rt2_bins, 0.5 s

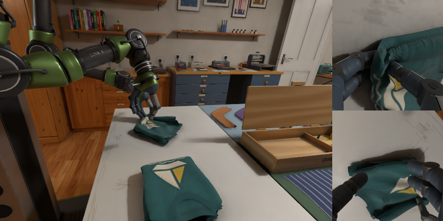R 378 -101 128, -9 11 -99, -60 79 14, 52, tips 0 -35 146, 12 34 147, -12 34 147. L 436 72 27, 32 -36 -88, 59 -65 48, 6, tips 0 4 144, 12 -18 146, -12 -22 146. Base. Camera 283 -655 362, 29 88 -37, 95 -30 3

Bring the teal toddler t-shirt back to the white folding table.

0 128 128 128 128 128 128 149 128 128 128 128 128 128 128 128 128 125 132 130 128 128 128 206 128 147 130 128 122 130 128 127 129 128 128 128
